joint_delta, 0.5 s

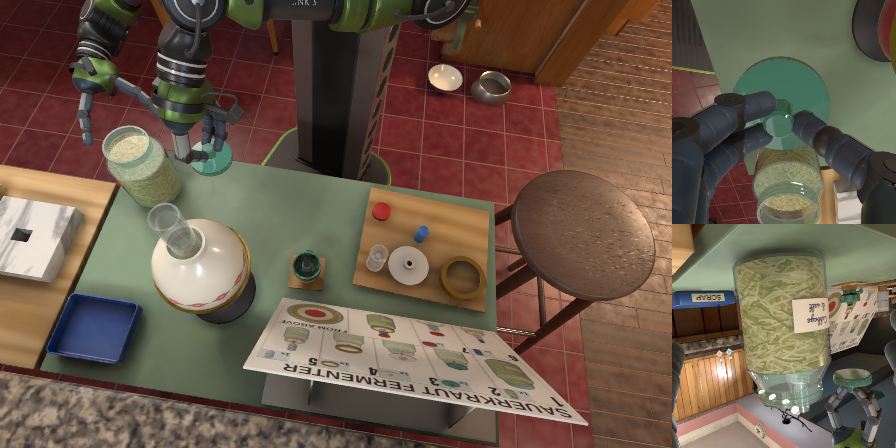R joints 58 -6 58 87 -69 131, 375 -279 844, 48 81 -34, -86 51 0, 126, tips 0 -75 146, 12 74 147, -12 74 147. L joints -42 -5 109 -28 -76 -135, 408 -4 988, -1 1 -100, 100 7 -1, 10, tips 0 13 145, 12 -13 146, -12 -14 146. Torso joints 799. Base. Camera 661 332 1534, -39 -14 -91, -46 89 6

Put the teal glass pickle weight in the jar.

R501500500500499500500t500500500i500500500m500500500 L411656336511520489490t500489496i500509497m500510496 B500500500
